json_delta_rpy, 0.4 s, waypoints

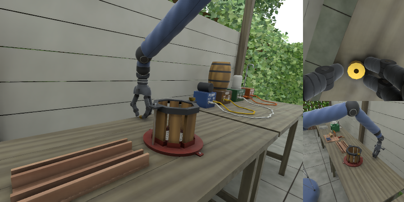R 716 -898 27, 0 1 -100, -97 25 0, 31, tips 0 -27 176, 15 26 178, -15 27 178. Base. Camera 409 -43 297, 27 -94 -20, -96 -29 6

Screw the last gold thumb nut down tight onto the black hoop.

{"arm": {"position": {"x": -0.6, "y": 0.6, "z": -5.1}, "rotation": {"roll": 0.0, "pitch": -0.1, "yaw": 0.0}, "grip": 0.11, "thumb": {"thumb_x": 0.0, "thumb_y": 7.2, "thumb_z": 0.5}, "index": {"index_x": 0.0, "index_y": -8.6, "index_z": 0.6}, "middle": {"middle_x": 0.0, "middle_y": -7.9, "middle_z": 0.0}}}
